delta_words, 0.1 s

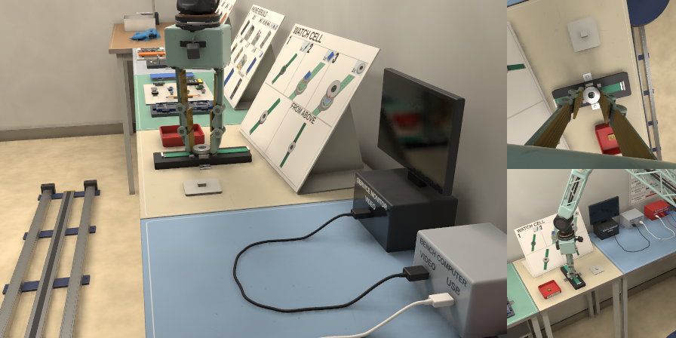R -113 365 1113, 0 100 0, -98 0 18, 42. Base. Camera 414, 0 36 93, 100 0 0

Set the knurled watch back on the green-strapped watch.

R down 1 cw 21 close 6 B500500500
